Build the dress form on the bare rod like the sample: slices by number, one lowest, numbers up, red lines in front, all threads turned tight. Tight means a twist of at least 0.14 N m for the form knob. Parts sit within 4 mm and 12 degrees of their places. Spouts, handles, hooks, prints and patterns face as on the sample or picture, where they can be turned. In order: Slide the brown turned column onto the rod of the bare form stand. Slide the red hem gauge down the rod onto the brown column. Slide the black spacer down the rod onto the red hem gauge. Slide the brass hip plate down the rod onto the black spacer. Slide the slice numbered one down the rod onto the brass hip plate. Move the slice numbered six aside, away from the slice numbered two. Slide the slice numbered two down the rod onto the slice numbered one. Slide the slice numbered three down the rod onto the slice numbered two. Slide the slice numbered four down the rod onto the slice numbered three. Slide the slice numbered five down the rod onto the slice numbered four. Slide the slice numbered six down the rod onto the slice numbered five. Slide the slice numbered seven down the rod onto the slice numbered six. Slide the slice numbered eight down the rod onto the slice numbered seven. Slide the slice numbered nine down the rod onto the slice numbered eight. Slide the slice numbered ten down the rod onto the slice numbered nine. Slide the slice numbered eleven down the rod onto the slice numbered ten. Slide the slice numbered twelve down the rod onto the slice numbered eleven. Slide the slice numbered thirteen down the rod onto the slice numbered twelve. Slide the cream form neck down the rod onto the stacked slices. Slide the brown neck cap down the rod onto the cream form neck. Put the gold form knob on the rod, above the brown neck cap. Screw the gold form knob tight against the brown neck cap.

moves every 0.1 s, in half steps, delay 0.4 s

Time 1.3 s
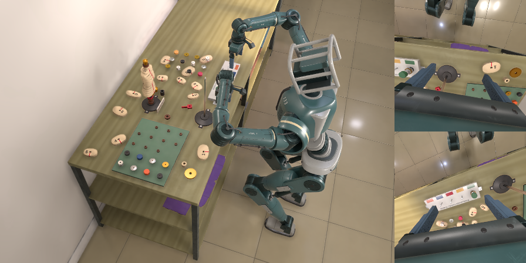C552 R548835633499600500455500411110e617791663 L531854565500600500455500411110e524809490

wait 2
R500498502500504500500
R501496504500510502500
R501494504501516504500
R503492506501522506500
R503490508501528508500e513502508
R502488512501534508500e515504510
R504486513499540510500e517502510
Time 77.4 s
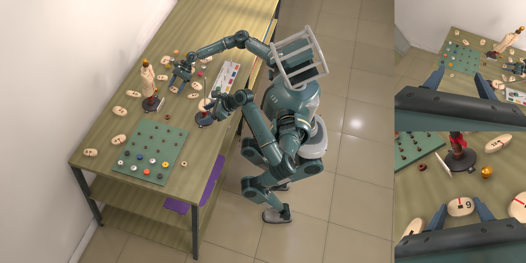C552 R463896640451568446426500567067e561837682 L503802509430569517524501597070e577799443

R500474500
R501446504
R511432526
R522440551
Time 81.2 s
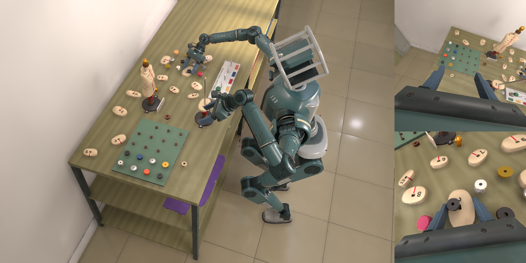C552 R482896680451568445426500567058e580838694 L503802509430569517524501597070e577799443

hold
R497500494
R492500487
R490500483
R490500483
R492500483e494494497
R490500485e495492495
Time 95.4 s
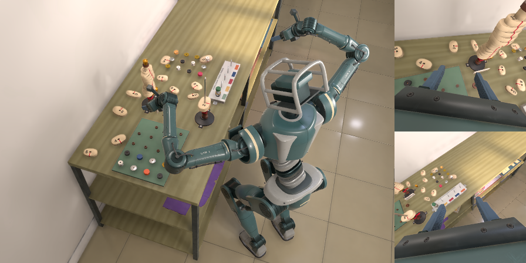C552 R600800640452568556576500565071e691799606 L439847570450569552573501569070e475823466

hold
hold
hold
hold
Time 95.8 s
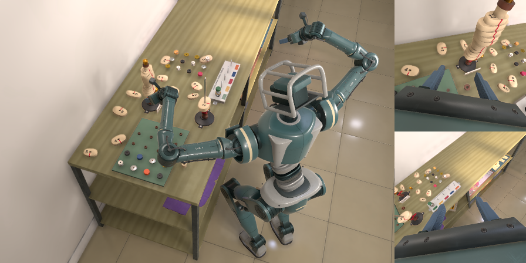C552 R609800636457568560582500558071e697799591 L442847580454569556578501562070e467823475

hold
L470518510500494500500
L439538522500486500500
L416552528500482500500
L410552527500480500500
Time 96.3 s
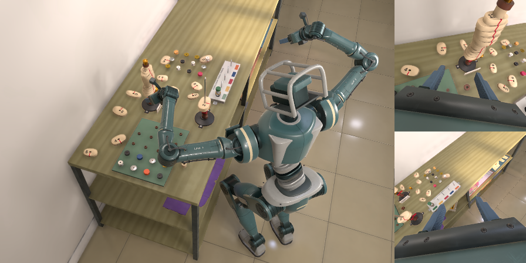C552 R609800636457568560581500558071e697799591 L442847580454569556578501562070e468823475

L406556524500480500500
L406560524500482502500
L410562527500484502500
L412562529502484500500
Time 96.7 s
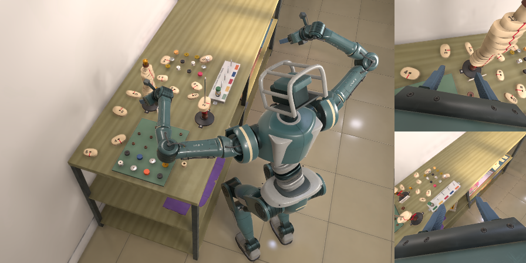C552 R609800636457568560581500558071e697799591 L431854583450569552573501568070e467821480

L417562534502484500500
L425560537500486500500
L439556537500490500500
L452550532502492502500
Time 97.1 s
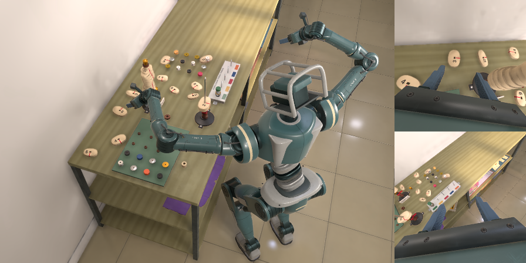C552 R609800636457568560581500558071e697799591 L412866589443569545563502577070e465820492

L467544524502494502500
L480538516500494500500
L491522507
L498508504
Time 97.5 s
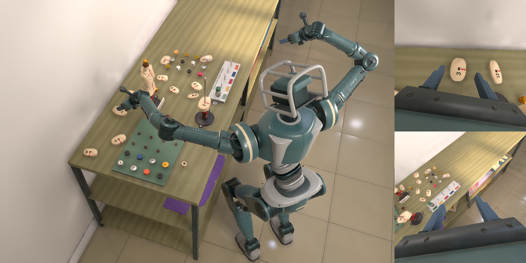C552 R609800636457568560581500558071e697799591 L396879596440570539556501583070e466824510

hold
hold
L494518503
L489534507
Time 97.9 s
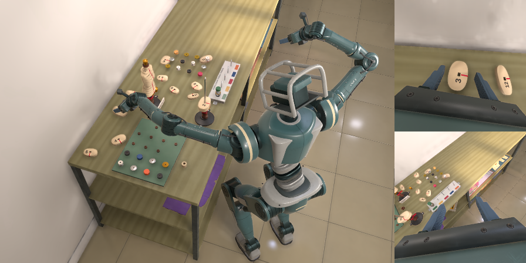C552 R609800636457568560581500558071e697799591 L391887599438569537552501585070e468830520

L487540508
L489534507
L496526503
L500518502
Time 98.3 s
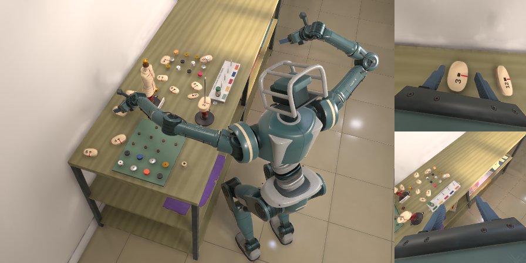C552 R609800636457568560581500558071e697799591 L391888600438569537552501585070e469831521

L498510500
hold
hold
hold
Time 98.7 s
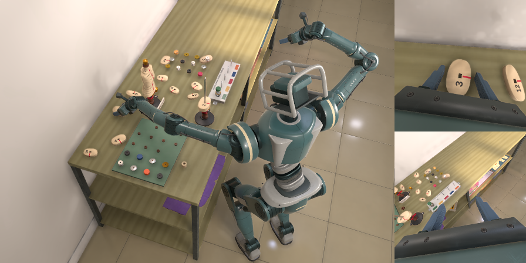C552 R609800636457568560581500558071e697799591 L389896601438569537553501585070e471837526

L500500500500500500460
L500500500500500500460
L500500500500500500460
L500500500500500500460
L500500500500500500490
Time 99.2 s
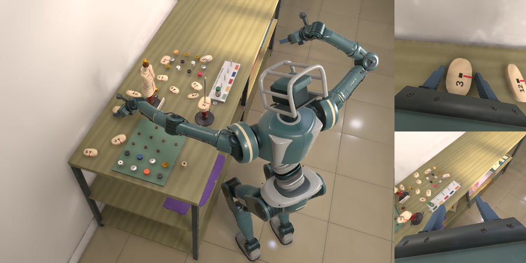C552 R609800636457568560581500558071e697799591 L389897601438569537552501585070e471838527

L500500500500500500490
L500500500500500500490
hold
hold
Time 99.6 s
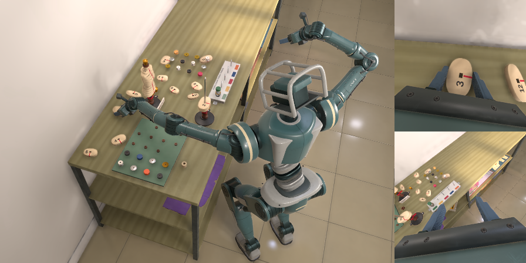C552 R609800636457568560581500558071e697799591 L389897601438569537552501585055e471838527

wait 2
L500472500
L504442499500504500500
L522422489500514500500
L545420478500526500500
L562420470500532500500
L574422469500534500500
L580426470500532498500
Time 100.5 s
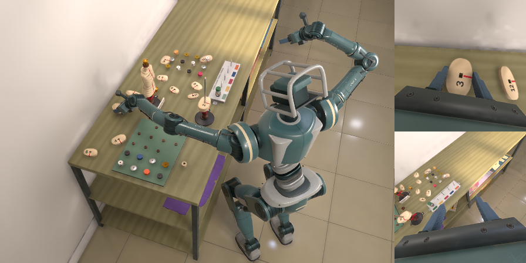C552 R609800636457568560581500558071e697799591 L389889601439569539554501584055e470835525

L582428472500532498500
L584430474500532500500
L588430477500532500500
L589430483500532498500
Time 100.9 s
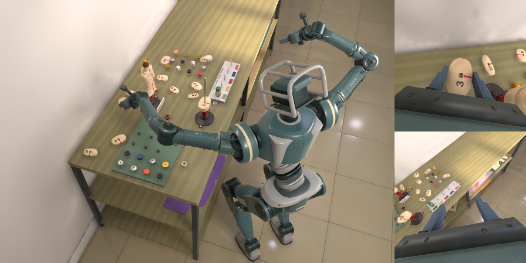C552 R609800636457568560581500558071e697799591 L403873595449569551572502570055e465824503

L591430485500532498500
L592432490500532500500e506494469
L594432494498532500500
L595436496498530498500
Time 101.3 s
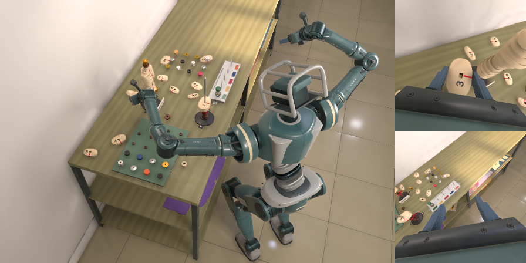C552 R609800636457568560581500558071e697799591 L421857590462569562585501552055e465823486

L597438498500530498500
L599440500500530500500
L600442503500530500500
L604444505500530500500
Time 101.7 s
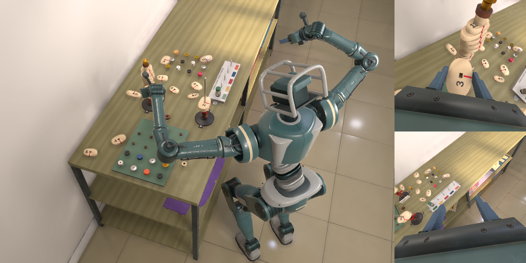C552 R609800636457568560581500558071e697799591 L440843588477569568595501531055e467823479

L604446505500530498500e502474516
L604450505500530498500e504468517
L604454503500528500500
L604456503500528500500
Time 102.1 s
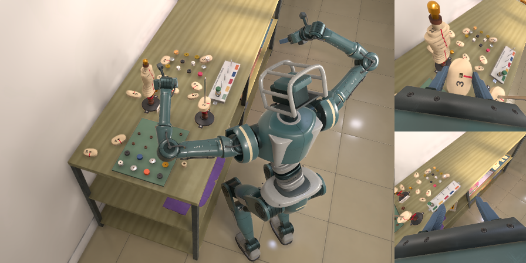C552 R609800636457568560581500558071e697799591 L461830588492569572599501510055e467821478

L604460503500528500500
L598470502500526500500
L589480501500522498500
L568496501500518498500
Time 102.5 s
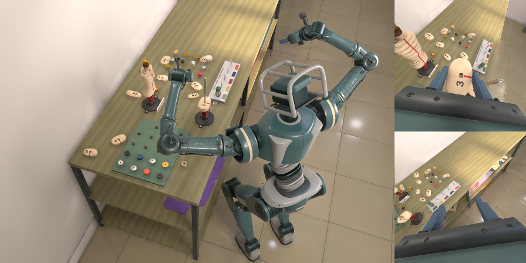C552 R609800636457568560581500558071e697799591 L484820589507569572599501489055e468815482

L548514500500514500500
L526524499500508500500e500500498
L508526499
L500514500
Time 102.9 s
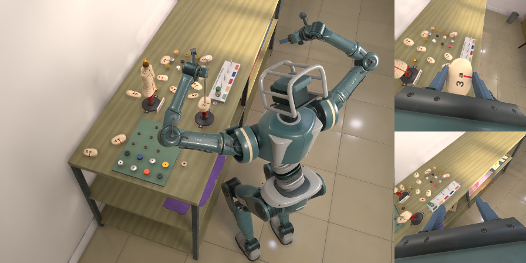C552 R609800636457568560581500558071e697799591 L503814590520569569596500472055e468809488

hold
hold
hold
L498502500
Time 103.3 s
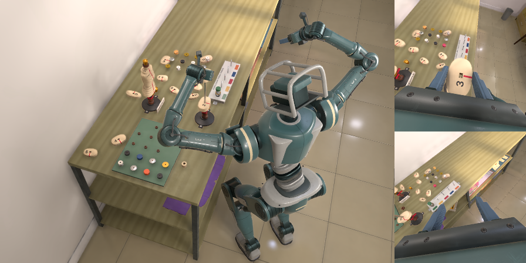C552 R609800636457568560581500558071e697799591 L508819590524570568594500467055e468809488

hold
L498504500
L498506500
L500510500
L500514500
L500514500
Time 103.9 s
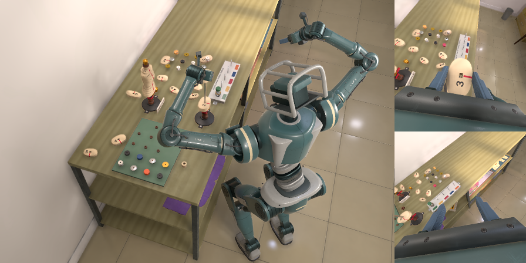C552 R609800636457568560581500558071e697799591 L508819590524570568594500467055e468810488

L500512500
hold
hold
L500500500
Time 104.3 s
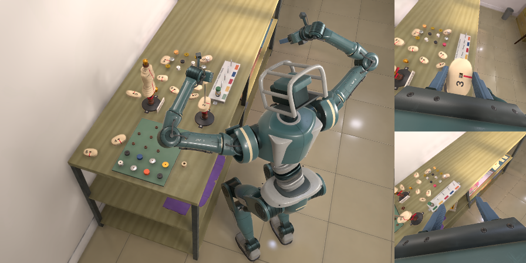C552 R609800636457568560581500558071e697799591 L508821590524570568594500467055e468810487

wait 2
L500504500
L500510500
L498528500
L500546500
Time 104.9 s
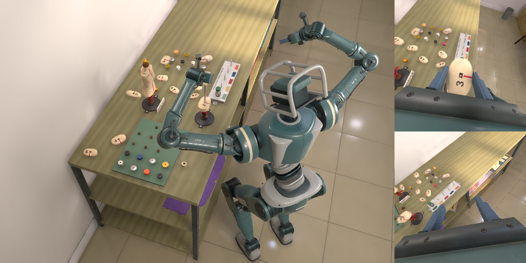C552 R609800636457568560581500558071e697799591 L508823590524570568594500467055e468811487

L500564500
L500578498
L500592500
L500596500e498524488
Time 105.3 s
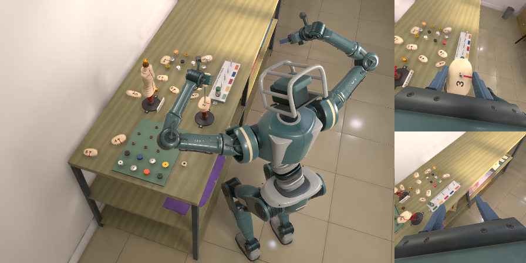C552 R609800636457568560581500558071e697799591 L508827590524570568594500467055e468812487

L500588500
L500576498
L500564498
L500552500
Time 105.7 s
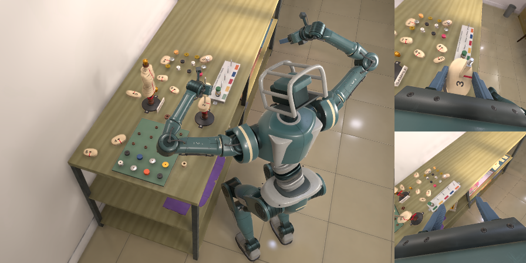C552 R609800636457568560581500558071e697799591 L508845590524570568594500467055e466819484

L500536500
L500524500
L500512498
hold
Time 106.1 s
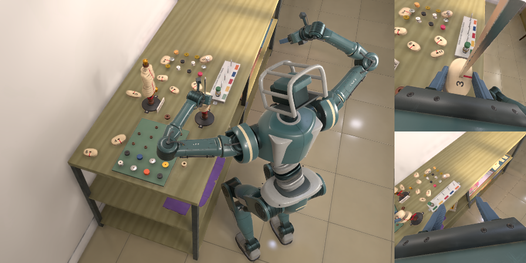C552 R609800636457568560581500558071e697799591 L508860589524569568594500467055e466823482

hold
L500500500498500500513
hold
hold
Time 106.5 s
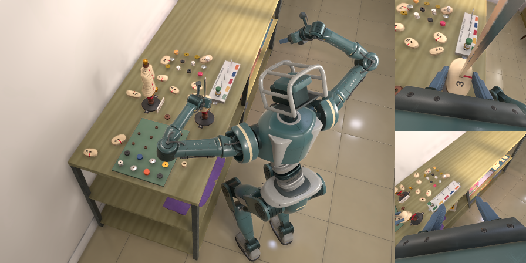C552 R609800636457568560581500558071e697799591 L508865589524569568594500467055e466825482

hold
hold
hold
L492484481500500500527
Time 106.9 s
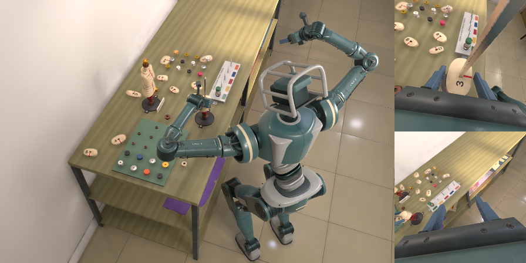C552 R609800636457568560581500558071e697799591 L508865589524570567594500467068e466824482

L485466462
L479452443
L473448442500498500500
L447458471500490500500
L420476510500480500500
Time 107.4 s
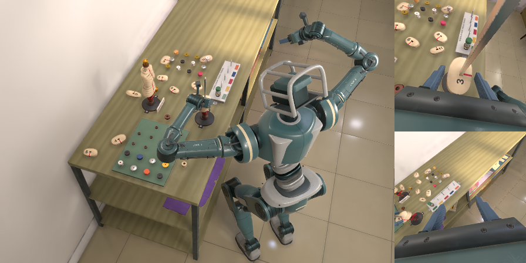C552 R609800636457568560581500558071e697799591 L507862587524570568594500467074e466825481

L408494539500476500500
L409506553500474500500
L414512556500474500500
L419516554500476500500e493474539
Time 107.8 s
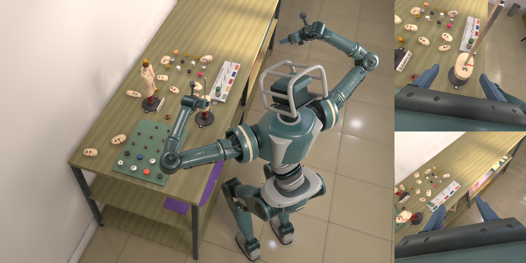C552 R609800636457568560581500558071e697799591 L498853579520569569596500472095e469830469

L424516547500478500500e493480535
L433510536500482502500e494490528
L459508519500488502500e498494518
hold
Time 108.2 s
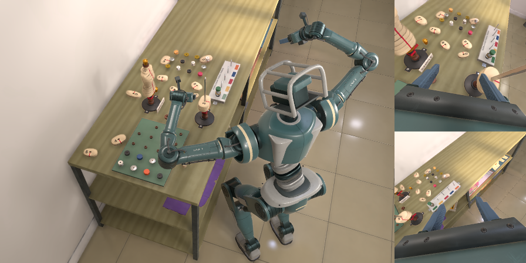C552 R609800636457568560581500558071e697799591 L479854589508570571599499490095e467827474

hold
hold
B500500501
B498503511
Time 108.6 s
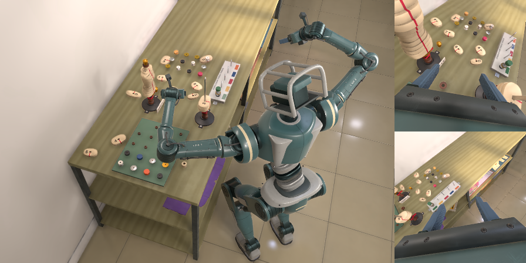C552 R609800636457568560581500558071e697799591 L468857595499570571600500501095e466824480

B493509527
B488515545
B485519557
B484520562
